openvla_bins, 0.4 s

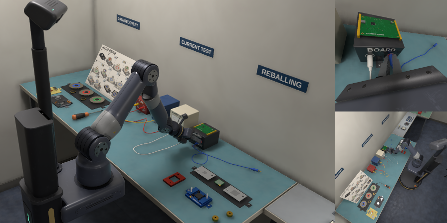R 154 155 1830, 75 41 52, 61 -11 -79, 10. Base. Camera 1018, 6 -89 -46

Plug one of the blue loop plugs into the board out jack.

125 126 126 128 128 128 76 128 128 128
